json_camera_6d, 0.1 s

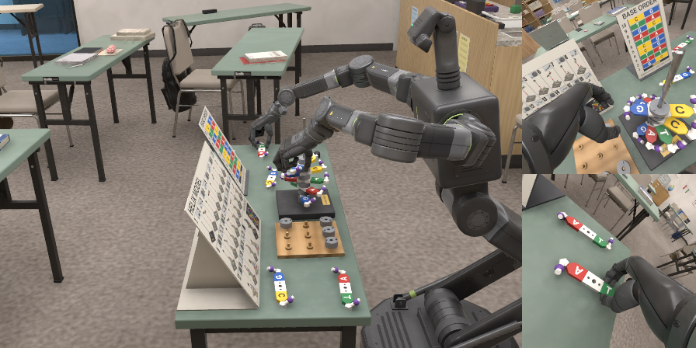R 3 -114 2227, 3 91 41, -100 3 2, 21, tips 15 29 124, 23 64 125, 6 64 125, -10 40 63, -21 40 57. L 97 -19 1603, 7 74 67, 99 2 -13, 45, tips 15 -17 124, 24 -76 126, 7 -76 126, -10 -40 66, -22 -40 59. Base. Camera 821, -3 -91 -41
{"right": {"position": [0.003, -0.114, 2.227], "rotation": [-0.004, 0.407, -0.913, -0.999, 0.030, 0.017], "gripper": 0.021, "thumb": [0.015, 0.029, 0.124], "index": [0.023, 0.064, 0.125], "middle": [0.006, 0.064, 0.125], "ring": [-0.010, 0.040, 0.063], "little": [-0.021, 0.040, 0.057]}, "left": {"position": [0.097, -0.019, 1.603], "rotation": [0.111, -0.671, 0.733, 0.991, 0.020, -0.132], "gripper": 0.045, "thumb": [0.015, -0.017, 0.124], "index": [0.024, -0.076, 0.126], "middle": [0.007, -0.076, 0.126], "ring": [-0.010, -0.040, 0.066], "little": [-0.022, -0.040, 0.059]}, "base": [0.000, 0.000, 0.000]}

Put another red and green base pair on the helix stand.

{"right": {"position": [0.002, -0.135, 2.216], "rotation": [-0.004, 0.408, -0.913, -0.999, 0.029, 0.018], "gripper": 0.006, "thumb": [0.018, 0.051, 0.117], "index": [0.022, 0.054, 0.122], "middle": [0.006, 0.055, 0.122], "ring": [-0.010, 0.040, 0.060], "little": [-0.021, 0.040, 0.056]}, "left": {"position": [0.094, -0.007, 1.602], "rotation": [-0.046, -0.668, 0.743, 0.999, -0.049, 0.018], "gripper": 0.045, "thumb": [0.015, -0.016, 0.124], "index": [0.024, -0.076, 0.126], "middle": [0.007, -0.076, 0.125], "ring": [-0.010, -0.040, 0.066], "little": [-0.022, -0.039, 0.059]}, "base": [0.000, 0.000, 0.000]}
